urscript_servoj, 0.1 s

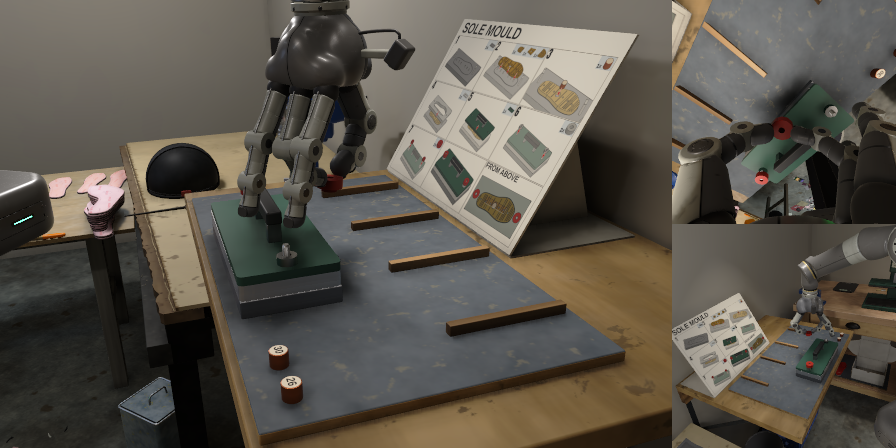R joints -22 21 -12 95 -16 75 94, 595 118 129, 1 1 -100, -29 -96 -1, 20, tips 0 -25 159, 30 97 175, 0 18 160, -30 97 175. Torso joints 688. Base. Camera 821 -501 332, -31 88 -36, 95 32 -3
servoj([-0.3861, 0.3689, -0.2155, 1.6588, -0.2760, 1.3127, 1.6443])
rq_move(222)
set_thumb([0.000, -0.025, 0.159])
set_index([0.030, 0.097, 0.175])
set_middle([0.000, 0.018, 0.160])
set_ring([-0.030, 0.097, 0.175])
set_torso([0.688])
set_base([0.000, 0.000, 0.0000])

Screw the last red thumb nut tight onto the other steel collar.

servoj([-0.3177, 0.3315, -0.2350, 1.7320, -0.2730, 1.2840, 1.5300])
rq_move(247)
set_thumb([0.000, -0.016, 0.154])
set_index([0.030, 0.096, 0.176])
set_middle([0.000, 0.005, 0.154])
set_ring([-0.030, 0.095, 0.176])
set_base([0.000, 0.000, -0.0005])
